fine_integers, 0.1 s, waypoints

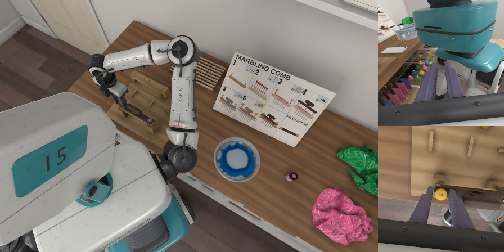R 444 -156 122, 0 0 -100, -89 -46 0, 34. L 234 115 94, -70 -67 -25, -69 72 1, 17. Base. Camera -125 -171 993, 34 -20 -92, -51 -86 0
44381,-15570,12188,26772,-16385,19,3387,23428,11456,9411,6969,-17223,5313,1745,0,0,0

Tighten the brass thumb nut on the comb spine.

44355,-15580,12180,30732,-6622,2,3387,23447,11386,9435,6865,-17175,5447,1745,-1,0,-6
